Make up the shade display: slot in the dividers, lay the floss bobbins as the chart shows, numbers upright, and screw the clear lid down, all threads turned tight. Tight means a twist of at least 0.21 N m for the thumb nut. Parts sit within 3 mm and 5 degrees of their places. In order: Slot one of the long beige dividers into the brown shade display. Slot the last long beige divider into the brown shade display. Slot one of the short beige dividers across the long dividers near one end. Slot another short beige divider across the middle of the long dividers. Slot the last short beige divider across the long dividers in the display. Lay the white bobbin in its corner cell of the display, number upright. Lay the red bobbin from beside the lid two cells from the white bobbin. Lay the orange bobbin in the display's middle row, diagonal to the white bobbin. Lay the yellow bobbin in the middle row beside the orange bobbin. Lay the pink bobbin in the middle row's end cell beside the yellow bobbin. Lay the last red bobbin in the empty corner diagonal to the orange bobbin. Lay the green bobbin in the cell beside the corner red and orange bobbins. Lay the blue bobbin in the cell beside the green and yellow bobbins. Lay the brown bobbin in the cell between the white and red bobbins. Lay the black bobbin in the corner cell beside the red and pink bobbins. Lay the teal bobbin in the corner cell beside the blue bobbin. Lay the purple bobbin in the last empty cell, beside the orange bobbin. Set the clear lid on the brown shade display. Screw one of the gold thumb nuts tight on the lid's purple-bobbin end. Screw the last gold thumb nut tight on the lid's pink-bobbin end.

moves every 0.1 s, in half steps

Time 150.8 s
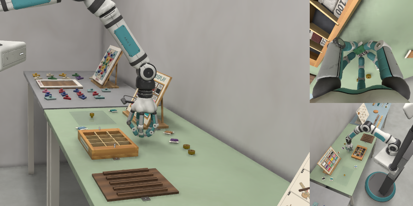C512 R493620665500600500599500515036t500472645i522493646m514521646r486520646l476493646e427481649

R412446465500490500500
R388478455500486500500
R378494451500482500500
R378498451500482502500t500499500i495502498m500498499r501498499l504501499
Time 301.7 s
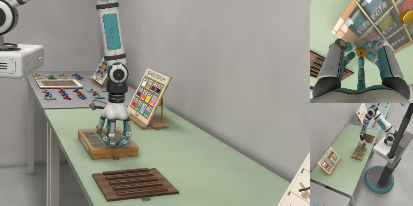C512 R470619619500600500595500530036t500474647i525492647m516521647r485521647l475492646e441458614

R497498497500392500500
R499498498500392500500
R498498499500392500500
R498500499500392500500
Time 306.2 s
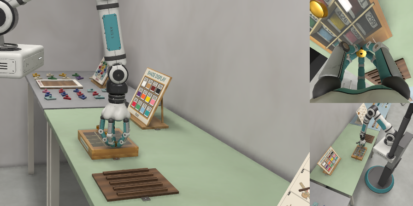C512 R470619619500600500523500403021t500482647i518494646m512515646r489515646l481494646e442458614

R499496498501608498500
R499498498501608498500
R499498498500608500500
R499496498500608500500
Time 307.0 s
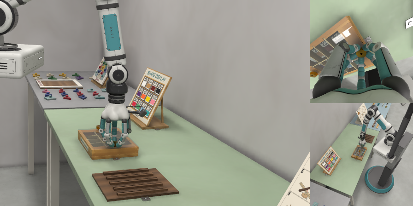C512 R470619619500600500409500458021t500482647i518494646m512515646r489515646l481494646e442458614

hold
hold
R499498498500496500500t500506497i491502496m493494496r505494497l509502496
R498498499500494500500t500502499i497500499m498498499r502498499l503501499
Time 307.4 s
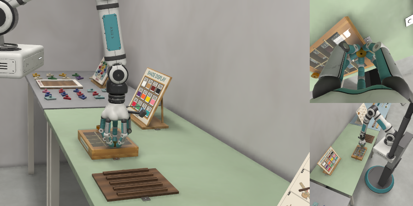C512 R470619619500600500409500459022t500482647i518494646m511515646r489515646l481494647e442458614

R498496499500492500500t500499500i501500500m501500500r500501500l499500500
R497498497500488500500m501500500
R497498497500470500500t500499499i500499499m501500499r500500499
R499498498500448500500i501499499m501501499r500501499l499500499
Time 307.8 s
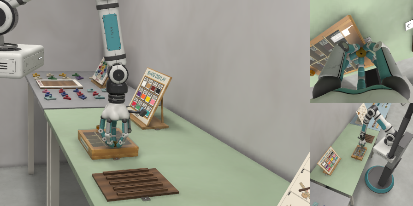C512 R470619619500600500415500448025t500480647i520494647m512516647r488517647l480494647e442458614

R498498499500422500500t500497500i503498500m502503500r498503500l497499500
R498498499500404500500t500493500i505498500m503505500r497505500l495498500
R497498497500394500500
R499498498500392500500t500497500r499502500l498499500
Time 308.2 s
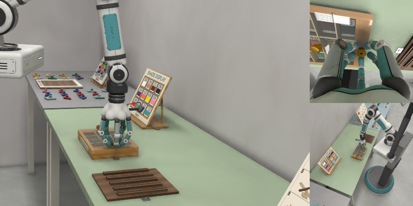C512 R470619619500600499465499406035t500474646i524492646m515520646r485521646l476492647e442458614

R499498498502392501500i501500500
R499498498502392501500
R499500498500392500500
R498500499500392500500
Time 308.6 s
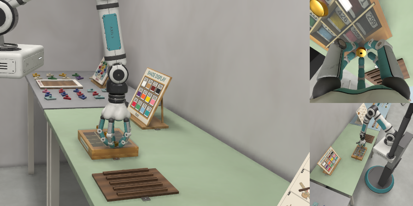C512 R470619619500600500543500410036t500474646i525492646m516521646r485521646l475492647e442458614

R498498499500392500500
R499498498500392500500
R497498497500392500500
R497498497500392500500
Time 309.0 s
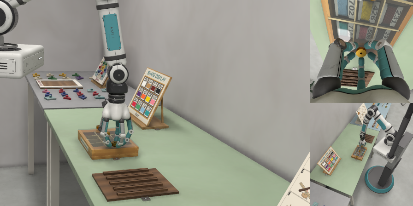C512 R470619619500600500595500469036t500474646i525492646m516521646r485521646l475492647e442458614

R499498498500392500500
R499498498500392500500
R498498499502392501500
R498498499502392501500
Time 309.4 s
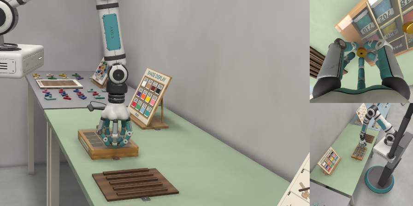C512 R469619619500600500593500537036t500474646i525492646m516521646r485521646l475492647e442458614

R499498498500392500500
R499498498500392500500
R499498498500392500500
R499500498500392500500
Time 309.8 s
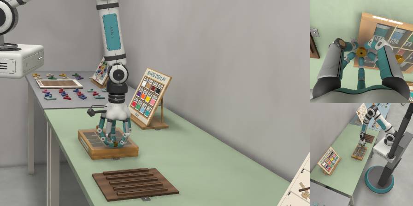C512 R470619619500600500528500596036t500474646i525492646m516521646r485521646l475492647e442458614

R499500498500392500500
R498498499501394498500
R498498499501394498500
R497498497500392500500
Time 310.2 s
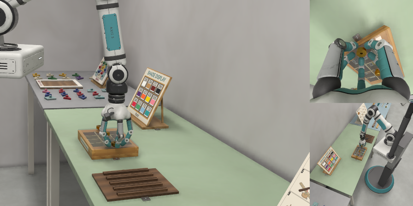C512 R470619619500600500451500587036t500474646i525492646m516521646r485521646l475492647e442458614

R499498498500392500500
R499498498500392500500
R499498498500404500500
R498498499500424500500
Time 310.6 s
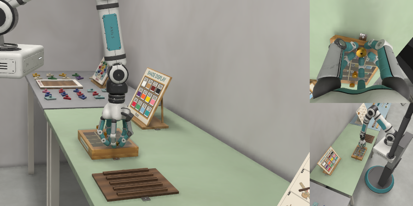C512 R470619619500600500404500528036t500474646i525492646m516521646r485521646l475492647e442458614

R498498499500452500500
hold
hold
hold
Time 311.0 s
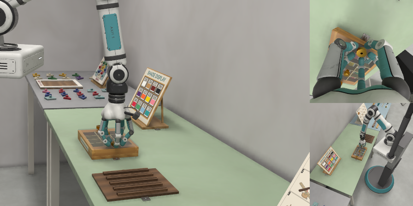C512 R470619619500600500400500507036t500474646i525492646m516521646r485521646l475492647e442458614

R499498498500502500500t500504500i497501500m498498500r502497500l504501500
R499498498500506500500t500505500i495501500m497497500r503496500l505501500
R499498498501508498500t500505500r503496500l505502500
R497498497501512498500t500505500i495502500m497496500r503496500l505502500
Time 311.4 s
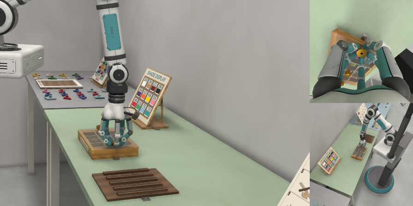C512 R470619619500600500401500511029t500478646i521493647m513519646r487518647l479493647e442458614

R497498497500530500500t500505500i495502500m498496500r503496500l505502500
R499500498502552501500t500505500i495502500m498496500r502498500l505502500
R499500498502578501500t500499499i500500499m497496500r500500499l501500499
R497500497500598500500t500503498i495502497m497497498r503495497l506500497
